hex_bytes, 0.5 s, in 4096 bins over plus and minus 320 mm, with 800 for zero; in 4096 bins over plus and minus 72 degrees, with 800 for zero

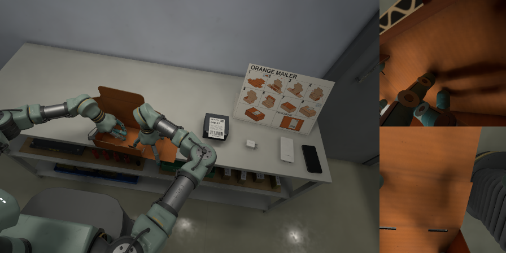R -95 926 465, 6 99 -12, -54 -7 -84, 142, tips 0 -83 146, 72 41 146, -71 41 146. L -251 935 537, 45 89 -5, -88 46 12, 31, tips 0 -34 130, 12 -13 155, -17 -9 153. Base. Camera 1754, 8 84 54, 100 -9 0

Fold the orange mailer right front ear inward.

8677407F38317DA81C000800800800800800800800800800800800800800800800BB980080080080080080081980D807800800800
